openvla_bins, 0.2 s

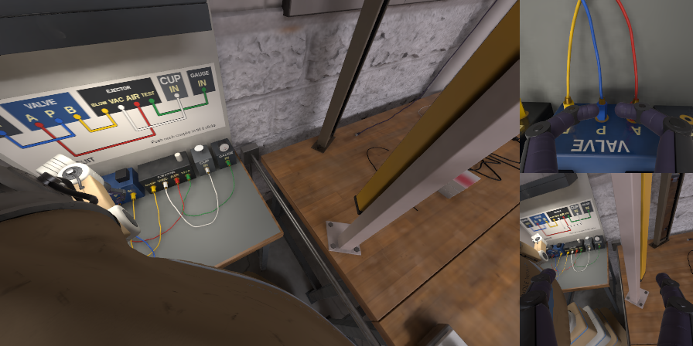R 331 70 106, -49 -31 82, 87 -15 46, 126, tips 0 -74 146, 0 74 147. L -573 122 684, -5 56 83, -86 40 -32, 18, tips 0 18 131, 0 -16 131. Base. Head 27 51. Camera 671, 0 -63 -78

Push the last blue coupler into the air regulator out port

128 129 127 128 128 128 255 128 128 128 128 128 128 130 135 111 149 111 120 35 128 127 128 128 128 128 128 128 128 128 128
